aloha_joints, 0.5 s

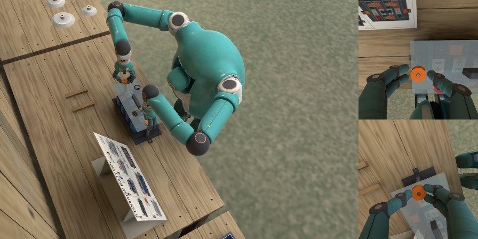R joints 79 62 -56 123 -86 97 98, 365 -165 155, -1 0 -100, -94 34 1, 21, tips 0 -20 145, 12 18 146, -12 18 145. L joints 92 56 -69 121 -84 90 -10, 366 112 153, 1 0 -100, -7 -100 0, 37, tips 0 27 146, 12 -27 147, -12 -27 147. Torso joints 481. Base. Camera 764 818 1493, -34 -41 -84, -87 48 11
[1.604, 0.981, -1.208, 2.110, -1.472, 1.573, -0.166, 0.29, 0.000, 0.027, 0.146, 0.012, -0.027, 0.147, -0.012, -0.027, 0.147, 1.386, 1.088, -0.976, 2.154, -1.499, 1.701, 1.703, 0.17, 0.000, -0.020, 0.145, 0.012, 0.018, 0.146, -0.012, 0.018, 0.145, 0.481, 0.000, 0.000, 0.000]

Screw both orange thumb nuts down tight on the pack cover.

[1.623, 0.995, -1.243, 2.114, -1.461, 1.540, 1.000, 0.29, 0.000, 0.027, 0.146, 0.012, -0.027, 0.147, -0.012, -0.027, 0.147, 1.381, 1.086, -0.980, 2.154, -1.501, 1.699, 1.697, 0.05, 0.000, -0.003, 0.138, 0.012, 0.005, 0.141, -0.012, 0.009, 0.141, 0.482, 0.000, 0.000, 0.000]
